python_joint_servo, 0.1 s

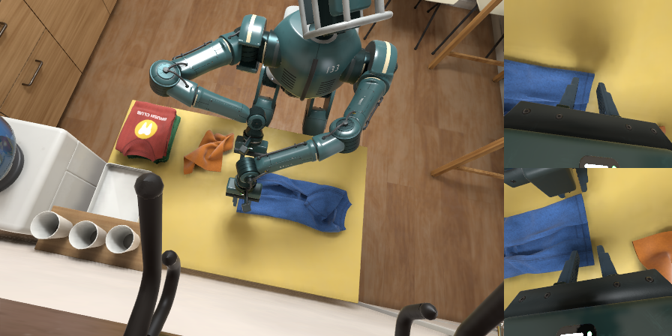R joints 104 44 -114 136 -127 76 99, 414 -141 822, 55 1 -84, 1 -100 0, 34. L joints 99 -17 -111 51 95 -71 -112, 547 -134 820, 29 0 -96, 0 -100 0, 34. Torso joints 261. Base. Camera 750 -115 1796, -33 -1 -94, -20 98 6
right.servo_j([1.813, 0.760, -1.985, 2.367, -2.221, 1.322, 1.736])
right.gripper.move(0.034)
left.servo_j([1.727, -0.291, -1.929, 0.890, 1.665, -1.241, -1.948])
left.gripper.move(0.034)
torso.move(0.261)
base.move(0.000, 0.000, 0.000)

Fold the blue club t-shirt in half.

right.servo_j([1.798, 0.748, -2.014, 2.358, -2.260, 1.301, 1.762])
left.servo_j([1.705, -0.306, -1.942, 0.868, 1.654, -1.236, -1.952])
